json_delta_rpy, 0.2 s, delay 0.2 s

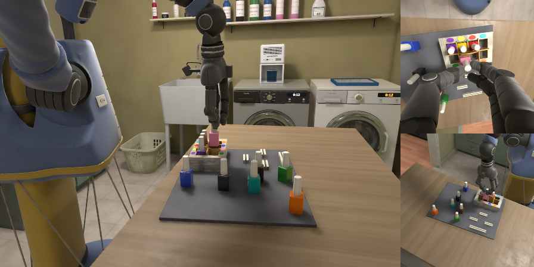R 566 -358 140, 5 13 -99, 34 93 14, 6, tips 0 -15 176, 15 14 178, -15 11 177. Base. Camera 506 -1176 348, 1 96 -29, 100 -2 -3

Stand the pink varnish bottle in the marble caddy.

{"arm": {"position": {"x": 0.5, "y": 0.0, "z": -4.2}, "grip": 0.00}}
